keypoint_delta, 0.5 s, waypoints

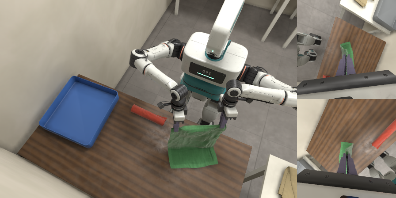R 121 1063 410, 1 96 -28, -4 28 96, 4. L 360 1052 422, 2 96 -28, 4 -28 -96, 4. Base. Camera 1371, -2 87 48, 100 2 0

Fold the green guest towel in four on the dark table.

R497588541500515555500504548 L499588540498514546497504556 B500500500
